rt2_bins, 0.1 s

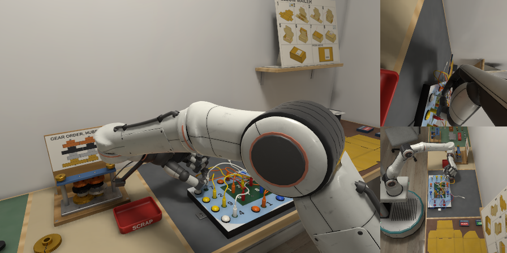R 588 -9 53, -59 -60 -55, 71 -70 1, 0, tips 24 52 155, 26 77 157, 9 62 94, -14 59 84, -31 58 76. Base. Camera 90 313 419, 84 -44 -31, -48 -88 -3

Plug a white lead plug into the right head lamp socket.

0 128 128 126 128 128 128 255 128 128 128 128 128 128 128 128 128 128 128 128 128 128 128 128 128 128
